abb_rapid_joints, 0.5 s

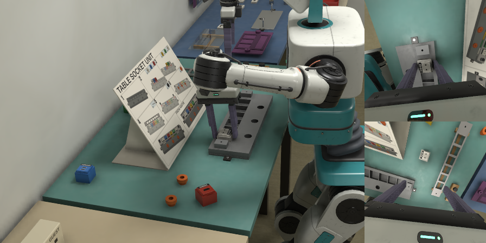R joints 144 71 -125 120 -68 97 -135, 350 -329 177, 0 0 -100, 0 -100 0, 128. L joints 108 21 -110 113 -73 74 -14, 337 55 41, -12 2 -99, 98 -16 -12, 57. Torso joints 330. Base. Camera 171 1582 965, 17 -85 -49, -99 -16 -7
T_ROB_R: MoveAbsJ [144.3,70.6,-125.2,120.0,-67.5,96.6,-134.5], vmax, fine, tool0;
T_ROB_R: g_MoveTo 128.0;
T_ROB_L: MoveAbsJ [107.6,21.1,-109.5,113.1,-72.5,73.5,-14.0], vmax, fine, tool0;
T_ROB_L: g_MoveTo 56.6;
Set_torso [329.5];
Set_base [0.0,0.0,0.0];

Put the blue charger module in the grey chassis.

T_ROB_L: MoveAbsJ [111.9,26.3,-105.6,111.7,-66.8,78.6,-15.5], vmax, fine, tool0;
T_ROB_L: g_MoveTo 59.6;
Set_base [-0.1,0.0,0.0];
